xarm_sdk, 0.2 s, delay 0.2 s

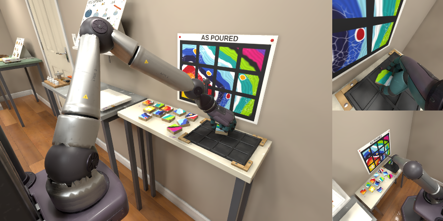R 604 -130 31, 31 13 -94, 38 -92 0, 37, tips 15 11 124, 15 82 125, 6 43 74, -10 41 66, -22 39 60. Base. Camera -20 -402 437, 64 62 -45, 69 -73 -2
arm.set_servo_cartesian([603.6, -129.8, 31.2, -179.8, -20.0, 22.5])
arm.set_gripper_position(328)
arm.move_thumb(14.7, 10.9, 124.4)
arm.move_index(15.2, 82.3, 125.4)
arm.move_middle(6.4, 43.5, 74.4)
arm.move_ring(-10.1, 40.8, 65.7)
arm.move_little(-21.6, 39.3, 59.8)
base.move(0.0, 0.0, 0.0)

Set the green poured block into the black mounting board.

arm.set_servo_cartesian([603.5, -129.4, 27.6, -179.8, -20.0, 22.5])
arm.set_gripper_position(275)
arm.move_thumb(14.7, 16.9, 124.4)
arm.move_index(15.2, 77.3, 125.4)
arm.move_middle(6.4, 43.5, 74.5)
arm.move_little(-21.4, 39.3, 59.9)
